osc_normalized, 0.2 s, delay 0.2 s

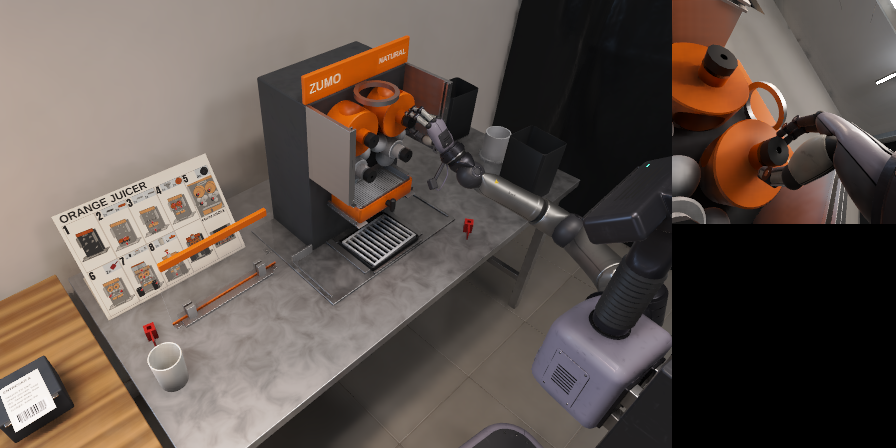R 689 -61 1126, 99 15 0, -4 26 97, 44, tips 14 10 104, 20 67 105, 6 66 105, -9 35 50. Base. Camera -126 694 1775, 62 -40 -68, -54 -84 0

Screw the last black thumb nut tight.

[-0.004, 0.008, 0.001, 0.000, 0.000, 0.000, -0.09, 0.000, 0.000, 0.000, 0.000, 0.000, 0.000, 0.000, 0.000, 0.000, 0.000, 0.000, 0.000, 0.000, 0.000, 0.000]
